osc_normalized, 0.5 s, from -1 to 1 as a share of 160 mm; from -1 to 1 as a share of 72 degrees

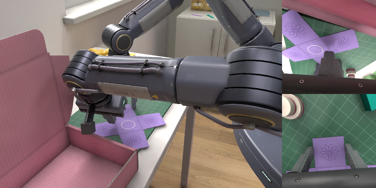R 531 -198 798, 0 -1 -100, -99 -15 0, 65. L 565 -100 829, -19 -46 -87, 93 -37 0, 0. Base. Camera 553 465 1236, -11 -85 -51, -99 14 -2

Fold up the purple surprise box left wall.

[-0.184, -0.029, -0.002, 0.001, 0.003, -0.175, -0.15, 0.000, 0.000, 0.000, 0.000, 0.000, 0.000, 1.00, 0.000, 0.000, 0.000]
